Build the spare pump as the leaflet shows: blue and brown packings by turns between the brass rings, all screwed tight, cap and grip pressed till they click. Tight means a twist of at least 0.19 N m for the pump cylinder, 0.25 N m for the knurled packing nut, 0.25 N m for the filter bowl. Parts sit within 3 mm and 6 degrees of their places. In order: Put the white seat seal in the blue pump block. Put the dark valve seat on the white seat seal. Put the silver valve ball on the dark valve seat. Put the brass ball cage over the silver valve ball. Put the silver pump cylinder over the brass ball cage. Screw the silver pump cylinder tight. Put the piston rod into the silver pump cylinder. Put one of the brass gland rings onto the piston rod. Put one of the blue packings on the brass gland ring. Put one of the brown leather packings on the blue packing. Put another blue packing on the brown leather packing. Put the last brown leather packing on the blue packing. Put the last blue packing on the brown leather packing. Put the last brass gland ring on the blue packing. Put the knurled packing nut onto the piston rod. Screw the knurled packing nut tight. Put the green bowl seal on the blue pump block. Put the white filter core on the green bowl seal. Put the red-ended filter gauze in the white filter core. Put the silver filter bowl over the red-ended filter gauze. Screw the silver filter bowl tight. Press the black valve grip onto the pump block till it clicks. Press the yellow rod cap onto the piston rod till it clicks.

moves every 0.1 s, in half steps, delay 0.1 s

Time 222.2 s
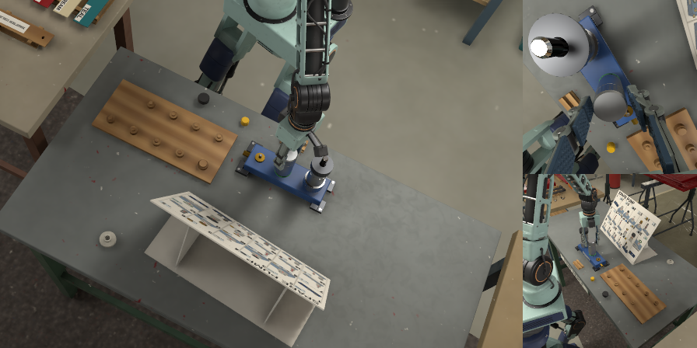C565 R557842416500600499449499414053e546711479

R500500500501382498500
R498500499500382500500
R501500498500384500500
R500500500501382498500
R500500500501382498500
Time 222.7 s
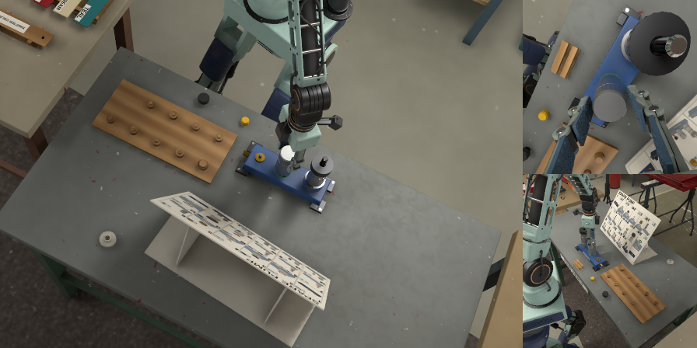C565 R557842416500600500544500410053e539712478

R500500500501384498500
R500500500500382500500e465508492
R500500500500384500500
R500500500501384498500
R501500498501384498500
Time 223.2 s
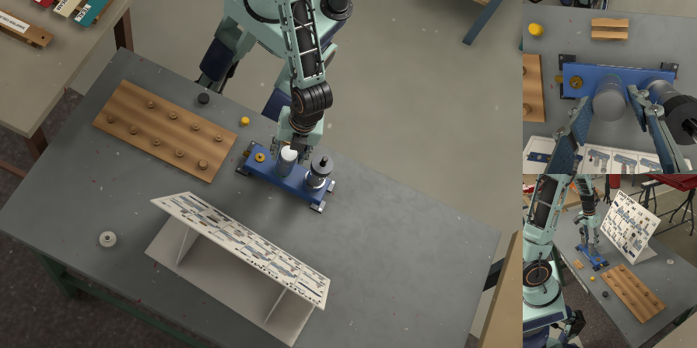C565 R557842416500600500600500500053e531714477

R500500500500382500500
R500500500500384500500
R502500501502384501500e457520490
R500502500502384501500
R500502500503384499500
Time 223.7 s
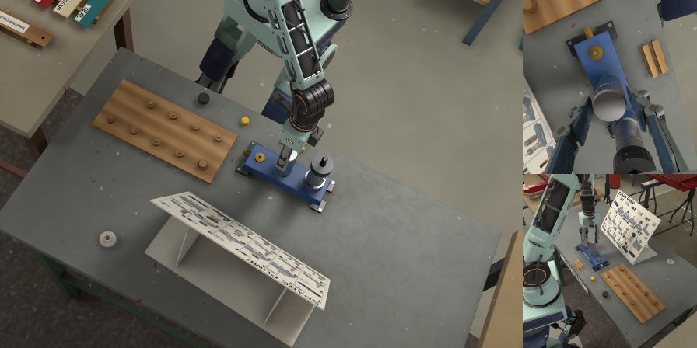C565 R558842416499600500545500589053e521718475

R500500500501392498500
R500500500501406498482
R500500500500444500500
hold
R500500500500498500500
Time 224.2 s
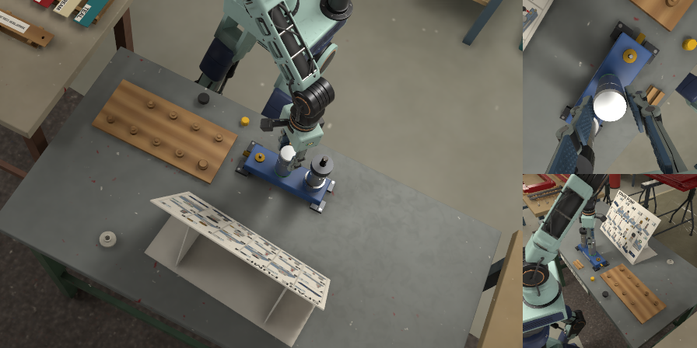C565 R558842416499600500460500591044e512723473

R500500500500506500500
R500500500500532500500
R500500500500564500500
R500500500499590502500
R500500500499608502500e537480507
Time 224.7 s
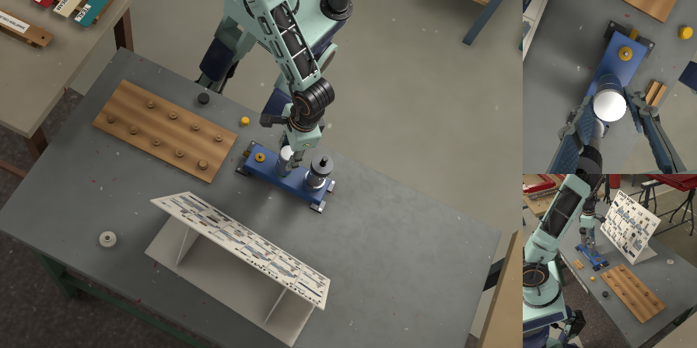C565 R558842416499600500482500598044e515721473

R500500500499616502500
R500500500497618501500
R500500500499616502500
R500500500499616502500
R500500500499616502500
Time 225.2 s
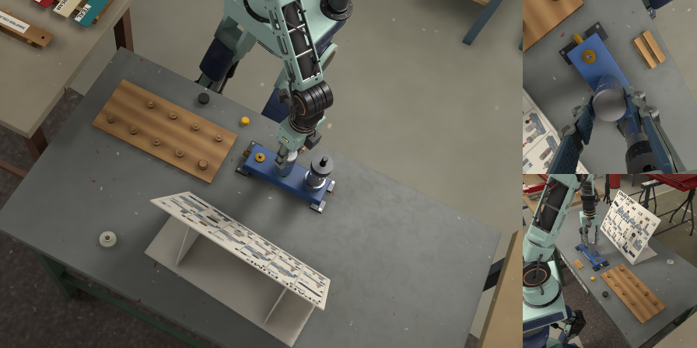C565 R557842415500600501578499562044e525716475

R500500500498616503500
R500500500498616503500
R500500500499616502500
R500500500501616503500
R502500501501616503500e526496503
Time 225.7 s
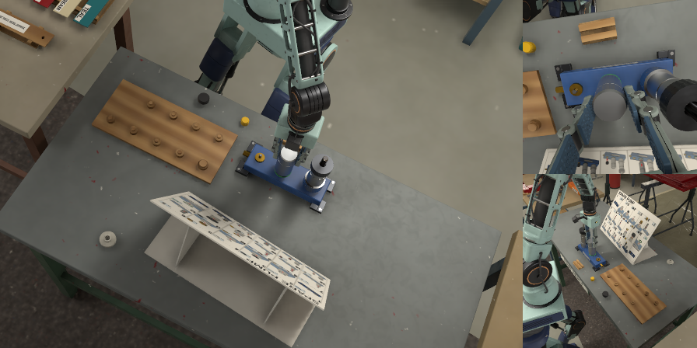C565 R557842415501600500591499458044e535713477

R502500501501616503500
R500500500501618503500
R500500500501616503500
R502500501502616501500
R500500500502616501500
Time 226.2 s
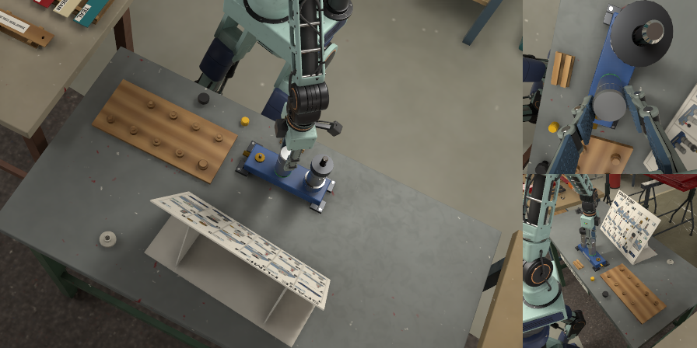C565 R557842416501600499503499400044e542712479

R500500500502610501500
R500500500502570501500
hold
hold
hold
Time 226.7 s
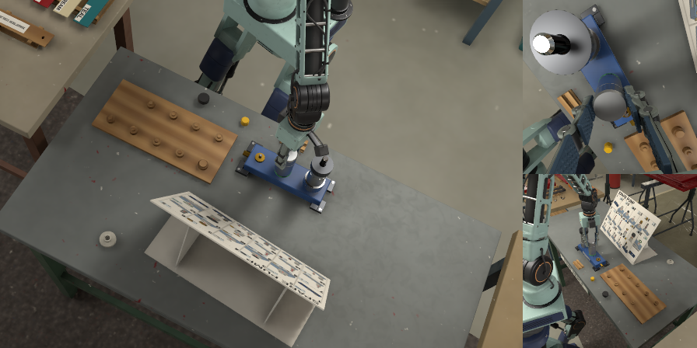C565 R557842416500600499435499424044e547711480

R500500500500532500500
R500500500500560500500
R500500500500544500500
hold
R500500500500502500500
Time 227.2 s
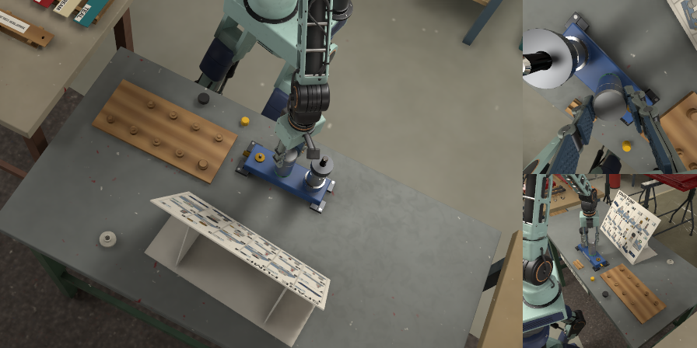C565 R557842416500600499417499445044e549711480

hold
R500500500500500500515
R500500500500500500509
hold
hold
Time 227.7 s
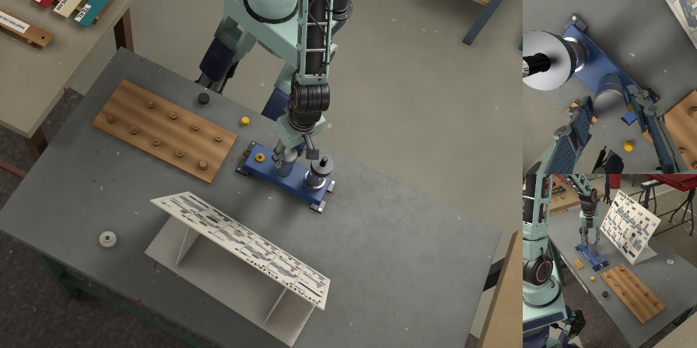C565 R557842416500600499416499446053e549711480

R500500500500494500500
R500500500501460498500
R500500500501422498500
R500500500500398500500
R500500500500388500500
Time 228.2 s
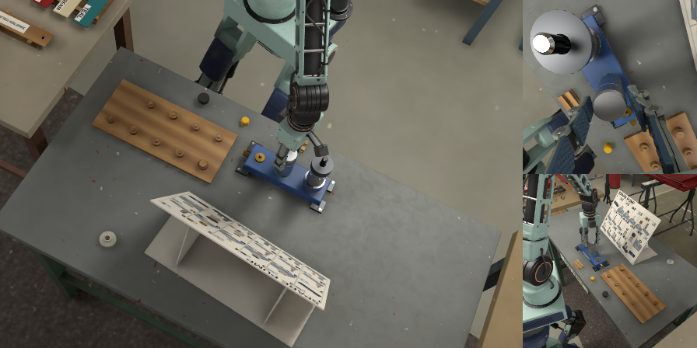C565 R557842416501600499444500417053e547711479

R500500500500386500500e467504493
R501500498501382498500
R500500500501382498500
R500500500501384498500
R500500500500382500500
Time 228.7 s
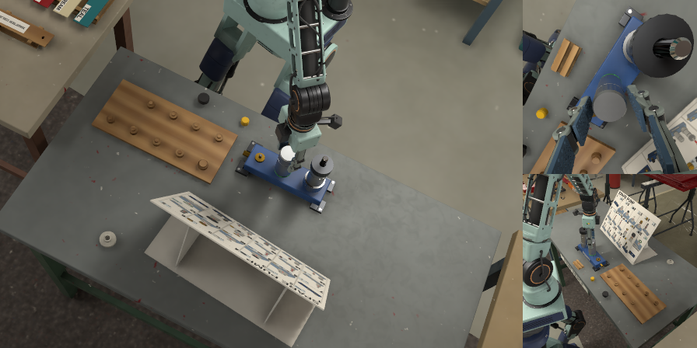C565 R557842416501600500558500418053e538712478

R501500498500384500500
R500500500501382498500
R500500500501382498500
R500500500500384500500e463512493
R502500501500382500500
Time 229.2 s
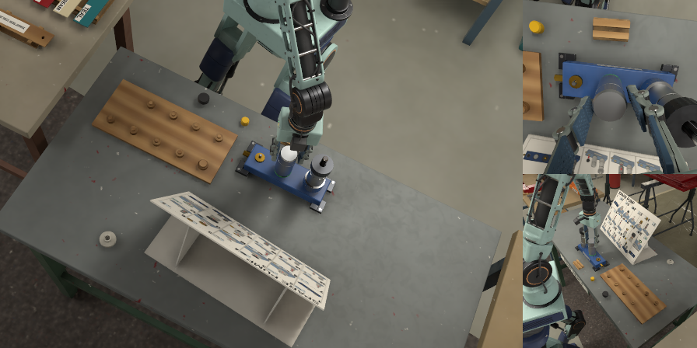C565 R557842416500600500600500503053e532714477

R500500500503382499500
R500502500503384499500
R500502500501382498500
R500500500500384500500
R500500500500382500500
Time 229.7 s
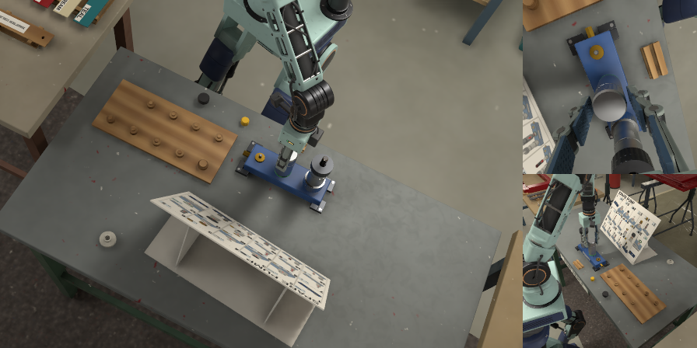C565 R558842416499600500530500595053e520719474

R500500500501386498500e455524491
R500500500501392498500
R500500500500408500482
R500500500500444500500
R500500500
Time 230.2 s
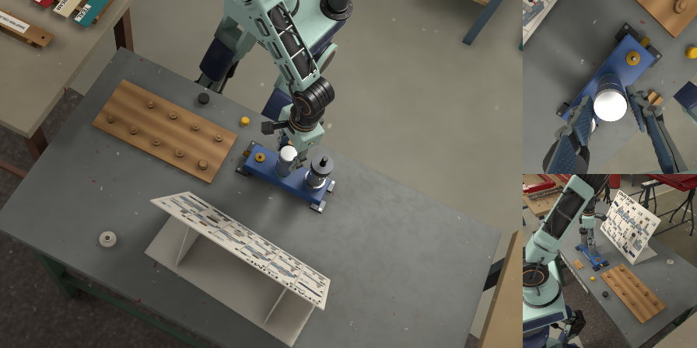C565 R558842416499600499448500586045e511723473

R500500500500498500500
R500502500500506500500
R500502500500532500500
R500502500500564500500
R500502500499594502500e531482506
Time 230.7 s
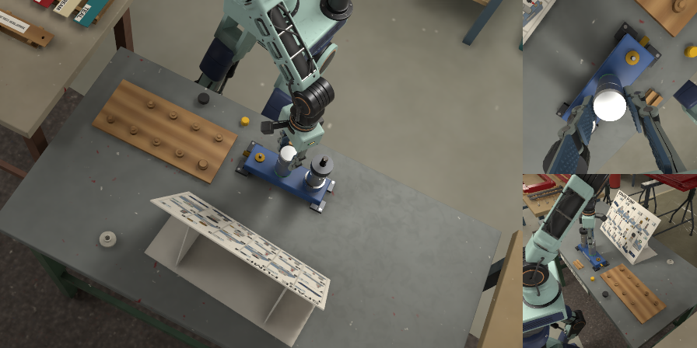C565 R558842416500600500460500592044e511723473

R500502500499610502500
R500502500499614502500
R500502500499616502500
R500502500499618502500
R500502500499618502500
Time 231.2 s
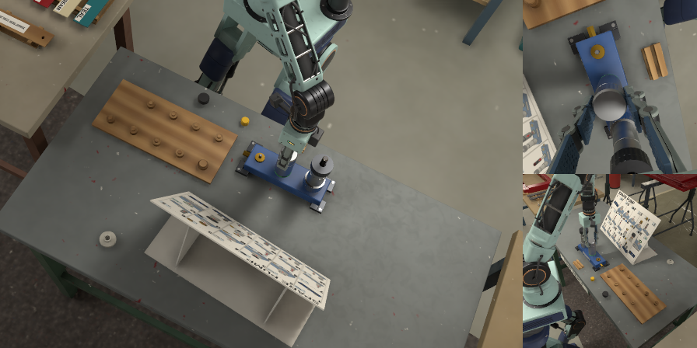C565 R558842415500600501559500581044e521718474

R500502500499616502500
R499502502499616502500
R499502502498618503500
R499502502498616503500
R502502501499616502500
